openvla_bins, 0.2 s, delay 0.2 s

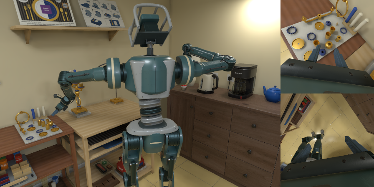R 346 -133 1437, 1 96 29, 99 -6 15, 110. L -681 157 1507, -69 68 24, 5 -29 96, 45. Base. Camera 696, -2 -96 -28

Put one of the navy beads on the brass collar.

128 128 128 128 128 128 255 127 146 133 128 127 128 103 128 128 128
